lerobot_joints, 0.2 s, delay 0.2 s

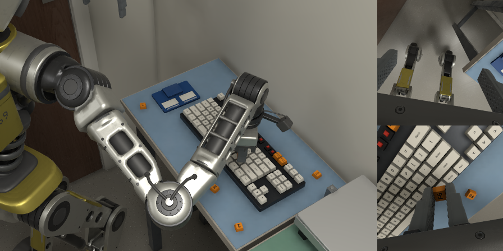R joints -48 59 67 116 -103 111 62, 221 -518 83, -1 0 -100, -90 -44 0, 17. L joints 102 13 -82 92 102 -101 80, 404 -3 206, 0 0 -100, 0 -100 0, 110. Torso joints 389. Base. Camera -493 -780 1025, 58 33 -75, 50 -87 0
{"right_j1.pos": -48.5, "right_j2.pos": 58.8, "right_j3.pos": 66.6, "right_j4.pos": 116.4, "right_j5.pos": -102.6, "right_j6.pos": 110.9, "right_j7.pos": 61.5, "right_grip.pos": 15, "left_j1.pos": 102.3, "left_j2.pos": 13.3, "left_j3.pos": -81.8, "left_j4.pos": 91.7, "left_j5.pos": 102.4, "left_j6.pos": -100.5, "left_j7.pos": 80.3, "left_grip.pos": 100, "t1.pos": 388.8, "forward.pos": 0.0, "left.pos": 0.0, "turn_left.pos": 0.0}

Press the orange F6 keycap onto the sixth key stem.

{"right_j1.pos": -41.5, "right_j2.pos": 78.1, "right_j3.pos": 48.1, "right_j4.pos": 106.2, "right_j5.pos": -96.9, "right_j6.pos": 97.9, "right_j7.pos": 102.1, "right_grip.pos": 6, "left_j1.pos": 102.3, "left_j2.pos": 13.4, "left_j3.pos": -81.8, "left_j4.pos": 91.7, "left_j5.pos": 102.5, "left_j6.pos": -100.5, "left_j7.pos": 80.3, "left_grip.pos": 100, "t1.pos": 388.9, "forward.pos": 0.0, "left.pos": 0.0, "turn_left.pos": 0.0}
